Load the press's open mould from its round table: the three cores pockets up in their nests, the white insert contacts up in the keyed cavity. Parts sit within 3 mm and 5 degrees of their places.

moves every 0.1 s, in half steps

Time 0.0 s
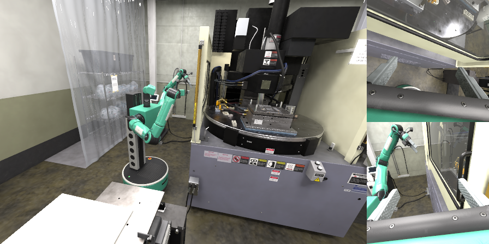C521 R500553575530507595595492470110e446633508 L527560730551573454483457412110e445587790

R496498499 L496498499
B497498495
B489491483
R492498497 B478483468
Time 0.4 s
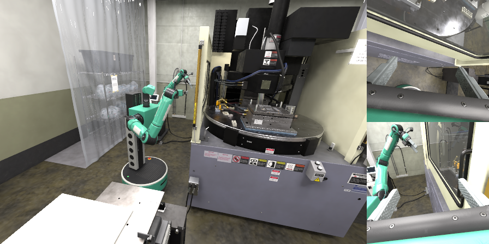C521 R494553571534508594594492467110e440633506 L527561725549573452480456412110e445587789

B469477454
B461472442
B457469436
B454467432
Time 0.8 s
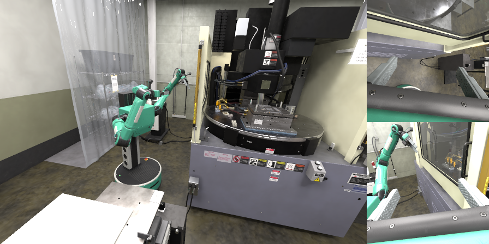C521 R455553550550507586586492450110e395633497 L515560695540573445464457417110e448587774

L499498502 B456469435
B459471440
B467476450
B476482463
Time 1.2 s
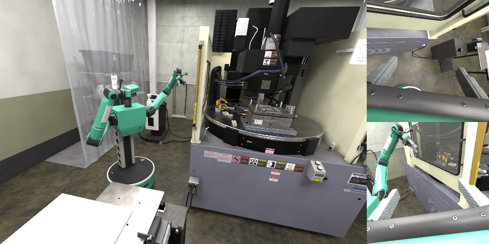C521 R415553537564507576577491436110e345633495 L499560670530573439450457425110e448587758

B487490480
B496496491
B502496491
B505490482
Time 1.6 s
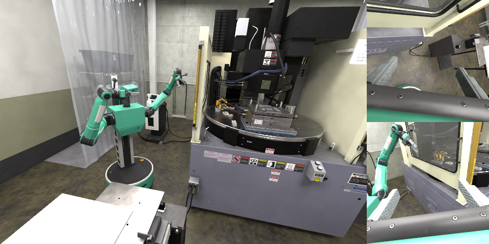C521 R410553534567508574574492433110e334633496 L499561664527573437448456427110e448587753

B507484472
B509479462
B510474453
B511469444
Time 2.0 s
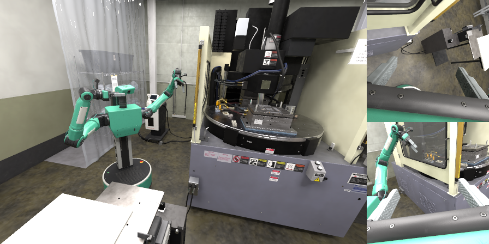C521 R389553517576507564565492424110e312633489 L494561633519573434439457434110e455587732

B513466437
B514463431
B514461427
B514459425
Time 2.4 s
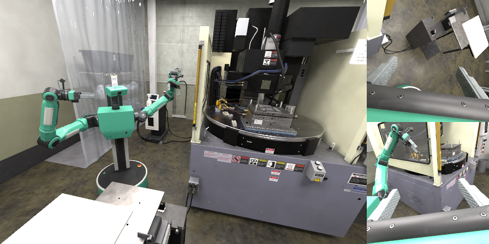C521 R350553495588507546547492412110e271633485 L478561586504573432426457449110e462587692

B515458422
B515458421
B515459423
B515460427
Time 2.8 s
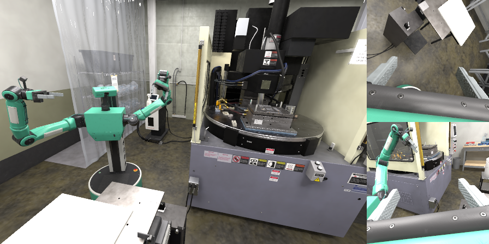C521 R304553481597507524525492403110e224633490 L450560539488573433416457468110e459587647

B514461430
B512465436
B511469442
B510474450
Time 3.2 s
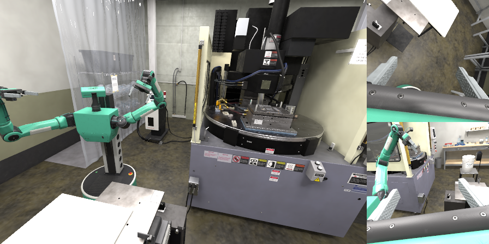C521 R264553479600507505506492401110e187633503 L418560508475573436411457485110e448587610

B509478459
B507484469
B505489479
B502495490
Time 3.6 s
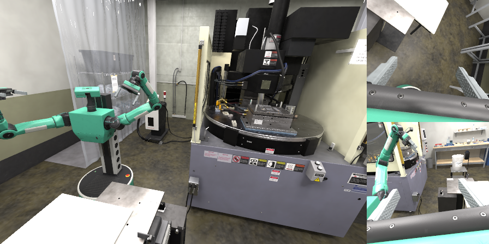C521 R247553480600507497497492400110e169633513 L403560496470573439410457492110e440587592

hold
hold
hold
hold
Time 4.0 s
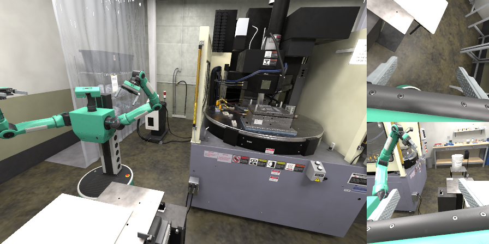C521 R248553480600507497497492400110e168633513 L404560496470573439410457492110e440587591

hold
hold
hold
hold
R498494503 L498494503
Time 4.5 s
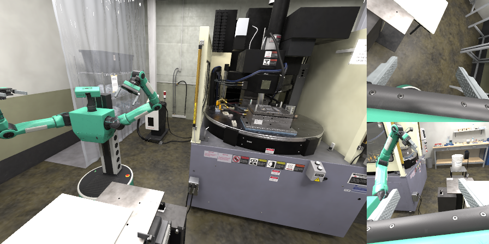C521 R248553480600507497497492400110e168633513 L404560496470573439410457492110e440587591

R498488503e501490498 L498486503e500486497
R498480503e500482500 L498478503e501478498
R498472503e500474500 L499472502e501472498
R499468502e500468500 L500468503e500468497
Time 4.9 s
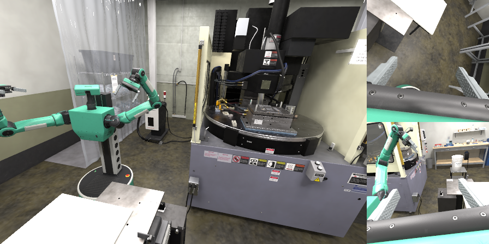C521 R247548480600507497497492400110e168629513 L404555496470573439410457492110e440583591

R500460503e501462498 L498460503e498462499
R499454504e502456497 L498452503e497454498
R498448503e504452498 L498448503e494450498
R498454503e501456498 L498452503e496454499
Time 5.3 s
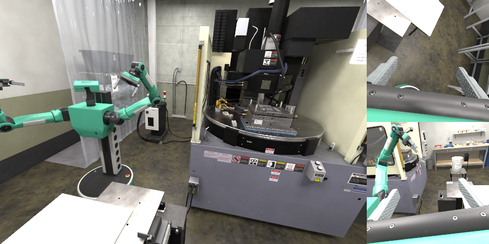C521 R248538480600507497497492400110e169619513 L404545496470573439410457492110e439573591

R498462503e500464500 L499460504e500460497
R498462503e501464498 L500462503e501462498
R498456503e501458498 L499458502e500458497
R500458503e500460500 L498458503e500460497
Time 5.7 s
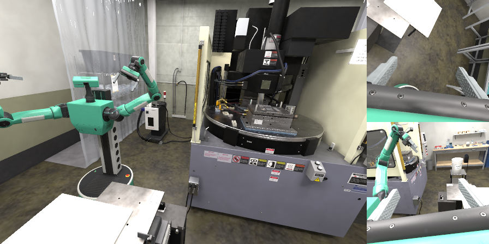C521 R248529480600507497497492400110e169610513 L404536496470573439410457492110e439564591

R498460503e501462498 L498458503e498460499
R498462503e501464498 L498460503e498460499
R498462503e501464498 L498462503e501462498
R498460503e501462498 L498460503e501460498
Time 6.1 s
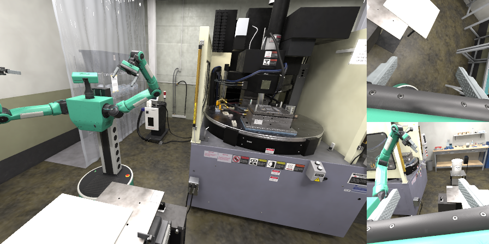C521 R247522480600507497497492400110e169602513 L404529496470573439410457492110e439556591

R499458504e500460500 L499458504e501458498
R499456504e500458500 L499456504e500456497
R498458503e500460500 L498458503e500458497
R498456503e501458498 L498454503e498454499
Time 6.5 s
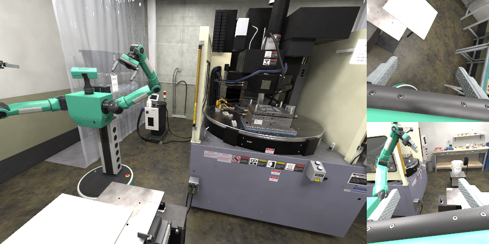C521 R248511480600507497497492400110e169592513 L404518496470573439410457492110e439546591

R498454503e501456498 L498454503e498454499
R498456503e501458498 L498456503e500456497
R498458503e501460498 L498456503e500458497
R498458503e500460500 L498458503e500458497
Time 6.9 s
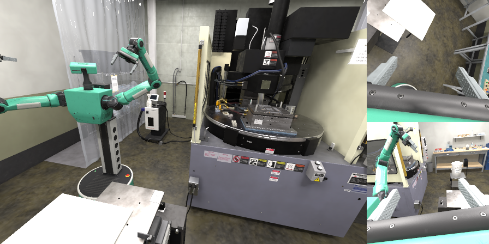C521 R247501480600507497497492400110e169583513 L404509496470573439410457492110e439537591

R498458503e501460498 L499458504e498458499
R499460504e501462498 L499458504e500460497
R499460504e501462498 L498458503e500458497
R498458503e500460500 L498458503e500456497
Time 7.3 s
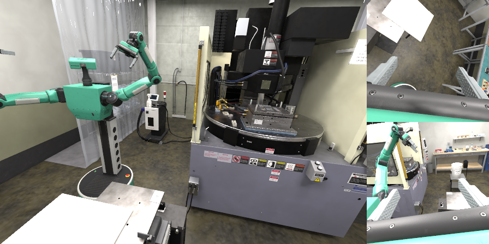C521 R248493480600507497497492400110e169574513 L404500496470573439410457492110e439528591

R498458503e500460500 L498458503e500458497
R498460503e501462498 L498460503e500460497
R498462503e501464498 L498462503e500460497
R499460504e501462498 L499458504e500458497
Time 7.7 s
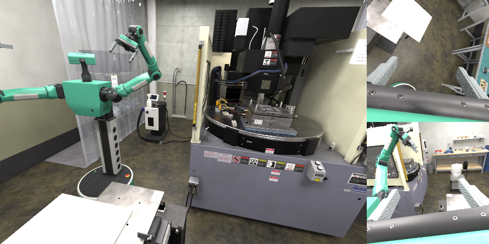C521 R248484480600507497497492400110e169565513 L404491496470573439410457492110e439519591

R499458504e501460498 L499456504e498458499
R498458503e500460500 L498458503e498458499
R498460503e500462500 L498460503e500460497
R498460503e501462498 L498460503e500460497
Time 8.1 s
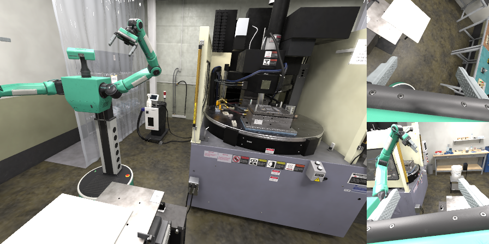C521 R248475480600507497497492400110e169556513 L404482496470573439410457492110e439510591

R498462503e501464498 L498462503e501462498
R498468503e499468502 L498468503e504466498
R499476504e499478502 L499476504e504474498
R499484504e500486500 L499482504e501482498
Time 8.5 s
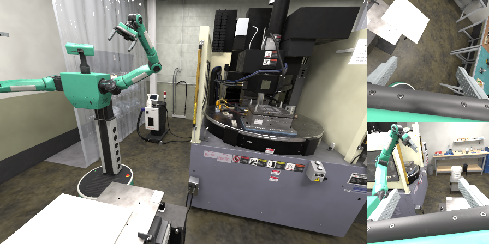C521 R248469480600507497497492400110e168549513 L404476496470573439410457492110e440503591

R498490503 L498490503
L498494503
hold
hold
R496500505 L498498503
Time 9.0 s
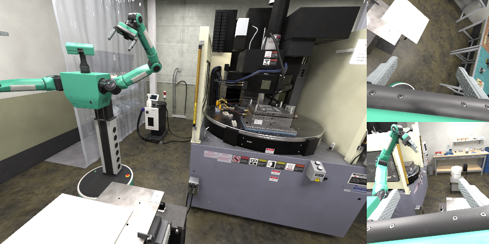C521 R248468479600507497497492400110e168548513 L404476496470573439410457492110e440502591

R486504504495502496500 L493500499498504496500
R472512503491506495500 L487506494496508492500
R449526500485514493500 L476514489493514487500
R429540500479520488500 L468522482491520483500
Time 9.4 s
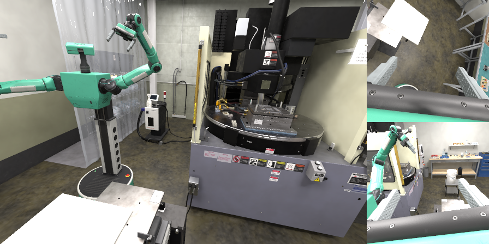C521 R242472479600504491491485401110e164554517 L402478493470573438408462499110e440503590

R421550503476524489500 L465526480489522478500
R422556505477526494500 L465528477487524477500
R429560505478528498500 L468530479489524478500
R435564505482532501500 L471534479489524478500
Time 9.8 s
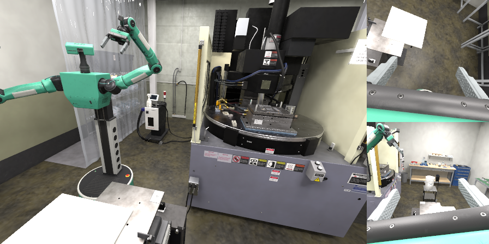C521 R227483479596495474473471408110e153571531 L395484488472573438404477517110e442505586

R442568505486532504500 L473536479487522477500
R446572503488532508500 L473538479487522477500
R453576501493534512500e467546589 L473540479486524479500
R459578500497534513500 L475544477486524479500
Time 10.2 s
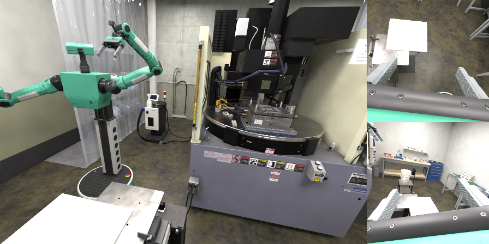C521 R213501479585496447450459423110e144583551 L388493482473572436407499537110e444508581

R464582500503534512500 L479548475483522479500
R467586497509534515500 L479552475483522479500
R471588495512532514500 L480558474483522479500
R473588492516530512500 L482564471482520481500
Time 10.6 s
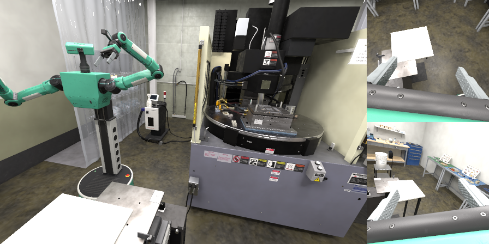C521 R205520478569506428437457436110e138586572 L383506476473568432416519551110e447516576

R476592489518530509500e486494566 L486574463478518483500
R477588490521530506500e490496554 L488580460478514485500
R481578492520526503500 L490576461482508491500
R484568495520522501500 L491566467485504496500
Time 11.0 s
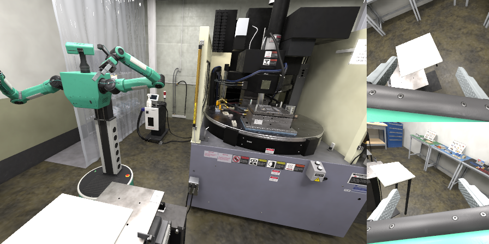C521 R200540475551521416425462445110e136585585 L380523467473560424425536555110e451536567

R481568495520522498500 L485566468487500500500e491654409
R479576494521526496500 L483574461488494506500e479646424
R477582494522528495500 L481582457490490513500
R478578498522528492500 L472580458491486518500
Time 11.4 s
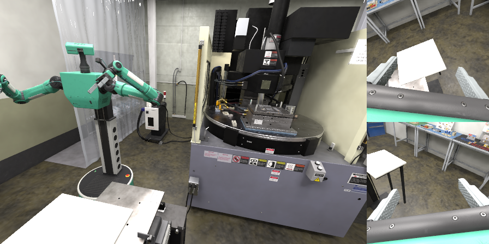C521 R196557473535534413415472455110e136586590 L377539457473551418422538549110e448567550

R477576500522530489500 L463578460494484521500
R477576500520530488500 L453572460496484525500
R480574499518530487500 L446566459498484529500
R480574499517530485500 L436560462499482530500
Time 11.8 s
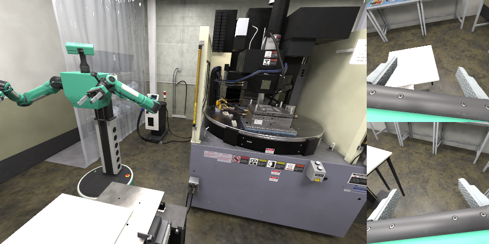C521 R191574472519544412405487473110e139593591 L367556448474543413410523538110e441583544

R480568502516530487500 L429550467500484528500e442574441
R483558505513526487500 L432538476500488526500e439566449
R488544506509522489500 L440526486501490521500e442558457
R492530507505514494500 L458516492500494516500
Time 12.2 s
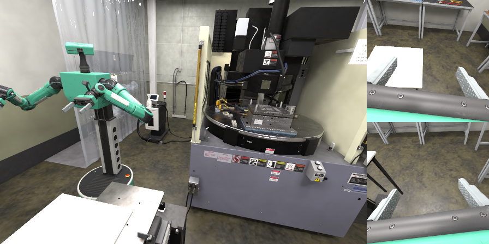C521 R187587472506552415400499492110e143602591 L352565441475539411404504528110e428598532

R496516505502508497500 L477506497501496508500
hold
hold
hold
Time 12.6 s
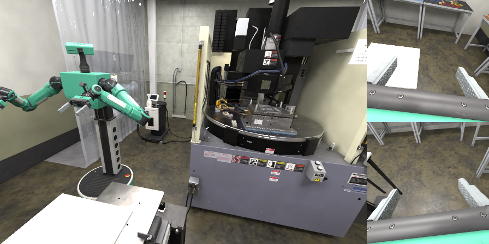C521 R187590472504553415400500496110e144603591 L349566440476538411404500526110e425601530

R500498503
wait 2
R499496504
L502498504
hold
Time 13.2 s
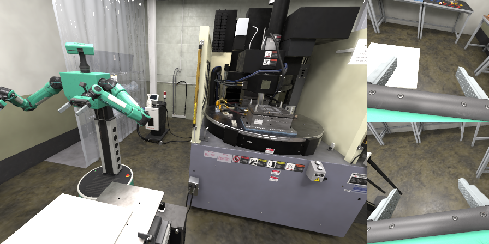C521 R187589473504553415400500496110e144603592 L349566440476538411404500526110e425601530

hold
hold
hold
B503499500
B506498500
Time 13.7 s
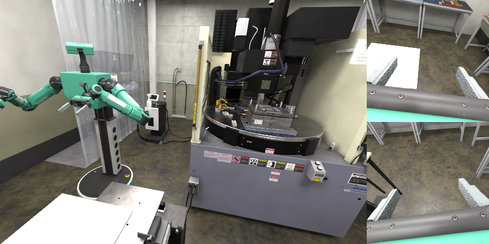C521 R186589472504553415400500496110e144603591 L349566440476538411404500526110e425601530

B509498501
B513497501
B517496501
B520495501
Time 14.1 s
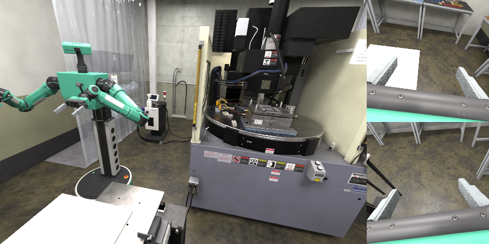C521 R184589465504553415400500495110e142603585 L347566434476538411403500526110e423601525

B523495502
B526494502
B529493502
B532492502
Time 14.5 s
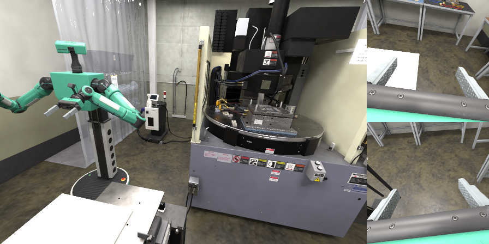C521 R181589453505553415400500495110e138603573 L344566422476538411403500526110e419601514

B535491502
B538491503
B541490503
B544489503
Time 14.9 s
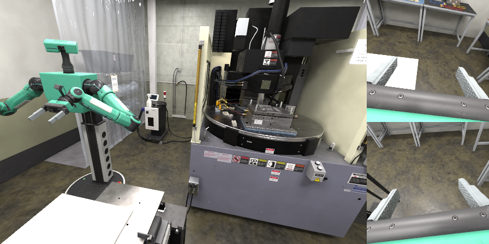C521 R176589436505553415400500494110e132603556 L339566406477538410403500525110e414601499

B547489503
B548489504
B550488504
R502496507500500500500 B554487504
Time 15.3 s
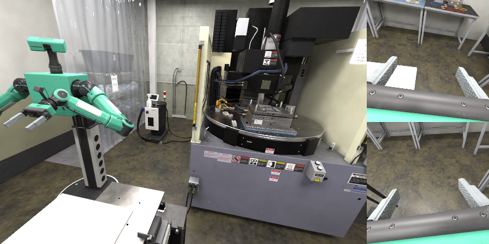C521 R170589413506553415400500493110e125603533 L333566386478538410403500524110e407601480

B555487504
R500500500 B557486504
B559485504
B560485504
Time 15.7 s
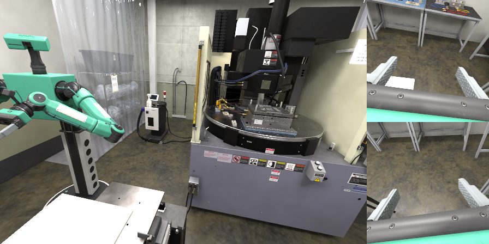C521 R162589387507553415400500491110e116603507 L326566361479538410403500522110e399601457

B561486504
B562486504
B564485505
B565484505
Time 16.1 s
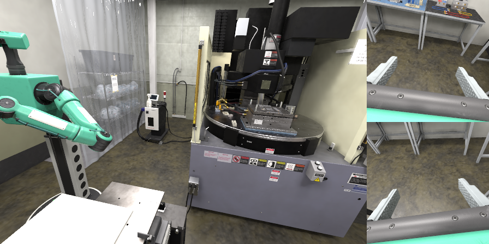C521 R156589358509553416401500490110e107603478 L320566335481538410402500521110e391601432

B565484504
B566484504
B566484505
B565485505
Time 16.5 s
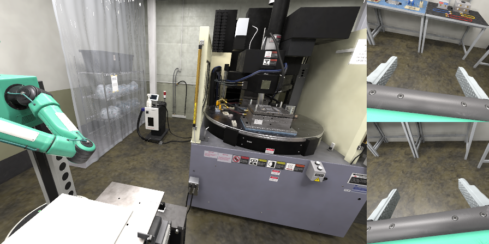C521 R148590328510553416401500489110e098603447 L312566307482538409402500520110e383601405

B565485505
B565484505
B564484505
B564485504
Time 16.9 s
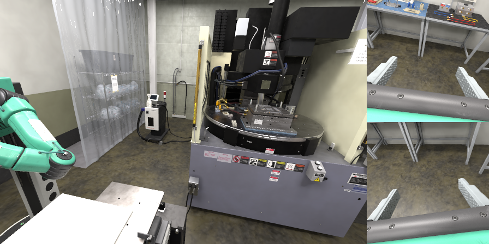C521 R142589298511553416401500487110e090603417 L306566280483538409402500518110e375601379

B564485504
B562485504
B560485505
B560486505
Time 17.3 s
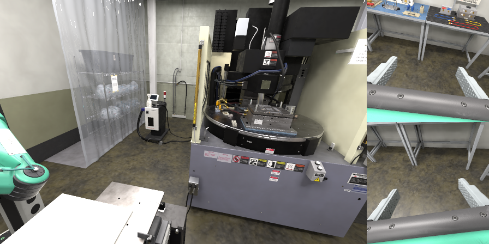C521 R136589269512553416401500486110e083603387 L301566253485538409401500517110e368601353

B558486504
B556487503
B555487504
B552487504
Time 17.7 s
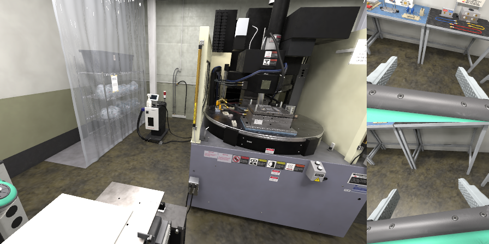C521 R131589243513553416401500485110e076603360 L296566229486538409401500516110e362601330

B550488504
B548489503
B546489503
B543489503
